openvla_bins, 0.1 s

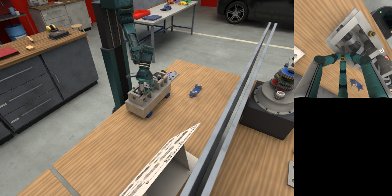R -10 -42 998, 5 76 65, 33 -62 71, 13, tips 0 -14 153, 12 7 153, -14 8 152. Base. Camera 799, -6 -76 -65

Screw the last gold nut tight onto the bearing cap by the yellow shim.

128 130 125 128 125 126 36 128 125 127 131 130 127 128 128 128 128 128 128
